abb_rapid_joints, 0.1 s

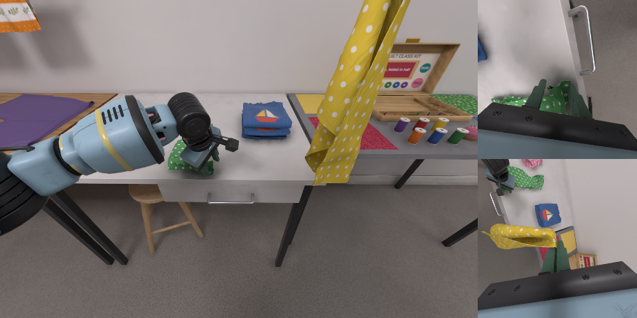R joints 164 38 -66 87 88 -100 -42, 541 -203 1269, 73 17 -66, 67 1 74, 2. L joints 120 23 -80 85 69 -83 -59, 650 84 811, 34 -8 -94, -81 49 -33, 44. Torso joints 265. Base. Head 0 40. Camera 241 0 1175, 77 0 -64, 0 -100 0
T_ROB_R: MoveAbsJ [163.5,37.6,-66.3,87.1,87.7,-99.6,-42.4], vmax, fine, tool0;
T_ROB_R: g_MoveTo 1.9;
T_ROB_L: MoveAbsJ [119.7,22.7,-80.3,84.5,68.7,-82.9,-59.3], vmax, fine, tool0;
T_ROB_L: g_MoveTo 43.5;
Set_torso [265.4];
Set_base [0.0,0.0,0.0];
Set_head [0.0,39.9];

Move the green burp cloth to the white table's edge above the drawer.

T_ROB_R: MoveAbsJ [163.5,37.6,-66.3,87.2,87.6,-99.5,-42.3], vmax, fine, tool0;
T_ROB_R: g_MoveTo 0.0;
T_ROB_L: MoveAbsJ [120.3,22.8,-79.9,85.0,69.2,-83.7,-59.0], vmax, fine, tool0;
Set_base [0.2,-0.1,0.0];
Set_head [0.0,39.8];
